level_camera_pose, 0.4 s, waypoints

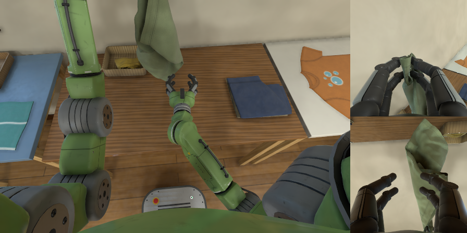R 26 542 454, 1 17 99, -100 0 1, 50, tips 18 -33 147, 18 33 146, -18 32 147, -18 -33 147. L -88 161 623, 50 7 86, 81 31 -49, 0, tips 18 7 148, 18 -8 148, -18 -7 148, -18 9 148. Base. Head -5 62. Camera 802, 0 88 47, 100 0 0
R506635363501517599400500501050t500500500i500500500m500500500r500500500 L478540406550507586581531451000t500500500i500500500m500500500r500500500 B500500500 E500500

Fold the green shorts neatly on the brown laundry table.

L479540406550507586585514449000t500468480i500542470m500543469r500458471
